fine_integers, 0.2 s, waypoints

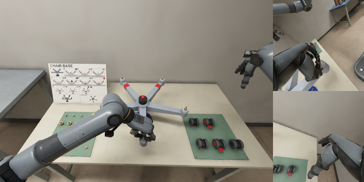R 496 -577 372, 0 -1 -100, 82 -57 1, 96, tips 17 -13 122, 29 106 123, 6 107 125, -18 107 121. L 371 -93 203, -3 -11 -99, 30 95 -11, 0, tips 17 -33 105, 25 -54 108, 6 -45 64, -14 -43 57. Base. Head -10 43. Camera 129 -13 717, 72 -13 -68, -17 -98 0
49644,-57741,37204,27782,14486,-73,9600,1686,-1271,12193,2906,10597,12349,560,10701,12461,-1797,10680,12108,37114,-9260,20327,-4812,-30830,1771,0,1668,-3311,10477,2458,-5386,10787,560,-4470,6380,-1356,-4290,5660,0,0,0,-1750,7505

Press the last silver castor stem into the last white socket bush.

49858,-57860,37056,27802,14497,-95,9600,1682,-1267,12195,2905,10593,12350,560,10697,12462,-1797,10676,12109,37113,-9261,19971,-4791,-30750,1683,55,1772,-4024,10441,2355,-4571,10444,560,-4470,6425,-1343,-4294,5652,0,0,0,-1747,7505
